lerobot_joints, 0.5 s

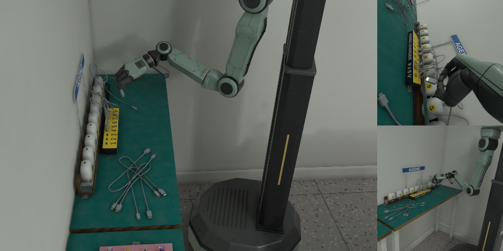R joints 17 4 105 61 -71 -98, 635 38 121, 69 15 -71, 21 89 40, 0, tips 22 47 129, 26 64 131, 8 54 76, -13 51 68. Torso joints 655. Base. Camera 91 1732 1114, 11 -82 -56, -99 -16 4
{"j1.pos": 16.6, "j2.pos": 4.3, "j3.pos": 105.5, "j4.pos": 60.7, "j5.pos": -71.3, "j6.pos": -98.4, "grip.pos": 0, "thumb_x.pos": 22.3, "thumb_y.pos": 47.5, "thumb_z.pos": 128.7, "index_x.pos": 25.9, "index_y.pos": 64.2, "index_z.pos": 131.1, "middle_x.pos": 8.4, "middle_y.pos": 54.1, "middle_z.pos": 76.3, "ring_x.pos": -13.4, "ring_y.pos": 51.3, "ring_z.pos": 67.6, "t1.pos": 655.0, "forward.pos": 0.0, "left.pos": 0.0, "turn_left.pos": 0.0}

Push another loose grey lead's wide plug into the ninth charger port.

{"j1.pos": 14.4, "j2.pos": 7.0, "j3.pos": 97.0, "j4.pos": 75.0, "j5.pos": -70.6, "j6.pos": -137.7, "grip.pos": 0, "thumb_x.pos": 23.3, "thumb_y.pos": 55.9, "thumb_z.pos": 124.2, "index_x.pos": 26.6, "index_y.pos": 55.9, "index_z.pos": 126.4, "middle_x.pos": 8.4, "middle_y.pos": 53.7, "middle_z.pos": 76.7, "ring_x.pos": -13.3, "ring_y.pos": 51.3, "ring_z.pos": 67.5, "t1.pos": 655.0, "forward.pos": 0.1, "left.pos": 0.0, "turn_left.pos": 0.0}
